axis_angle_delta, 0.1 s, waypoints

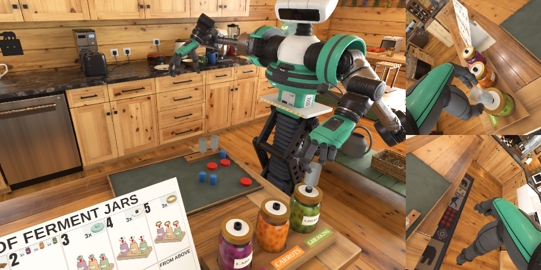R 432 -214 1271, -1 -1 -100, 100 -7 0, 96, tips 15 -12 123, 21 106 124, 4 106 125, -13 107 122, -28 104 102. L 410 448 1169, 0 0 -100, -100 3 0, 40, tips 15 -19 124, 24 -74 125, 6 -74 125, -10 -42 57, -22 -41 52. Base. Camera 966 781 1547, -47 -75 -46, -85 53 1

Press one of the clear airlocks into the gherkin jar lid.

right position: 0.0 0.0 0.0; rotation: 0.55 -0.32 0.77 0.3; thumb: 0.0 0.0 0.0
left position: -0.5 -0.9 1.2; rotation: 0.04 -0.04 -1.00 0.6; gripper: 5.1; thumb: 0.0 0.6 0.0; index: 0.0 -0.5 0.0; middle: 0.0 -0.5 0.0; ring: 0.0 0.2 0.4; little: 0.0 0.0 0.3
base: 0.0 0.0 0.1
